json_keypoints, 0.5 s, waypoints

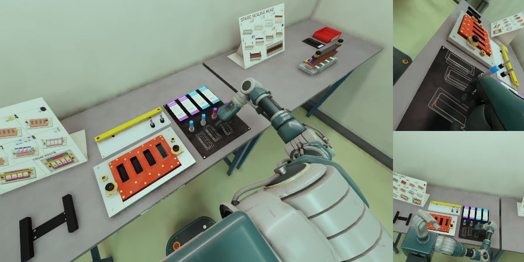R 440 -389 904, 0 0 -100, 10 99 0, 20, tips 16 22 106, 17 71 107, 6 44 65, -10 41 58, -21 41 53. Base. Head -30 56. Camera 114 -41 1541, 48 -27 -83, -50 -87 0
{"arm": {"points": [439.9, -389.1, 1023.8, 437.6, -408.9, 903.7, 441.7, -368.7, 903.8], "thumb": [16.2, 22.1, 106.5], "index": [16.8, 70.6, 107.5], "middle": [6.3, 44.3, 64.8], "ring": [-9.9, 41.4, 58.2], "little": [-21.4, 41.2, 52.6]}, "base": [0.0, 0.0, 0.000], "head": [-0.521, 0.979]}

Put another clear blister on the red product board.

{"arm": {"points": [441.9, -354.6, 1076.5, 440.7, -367.0, 956.5, 442.8, -341.6, 956.5], "thumb": [16.3, 24.5, 105.3], "index": [17.1, 66.2, 106.1], "middle": [6.3, 44.7, 64.5], "ring": [-10.0, 41.4, 58.1], "little": [-20.8, 41.0, 52.9]}, "base": [-0.2, 0.2, 0.000], "head": [-0.518, 0.977]}
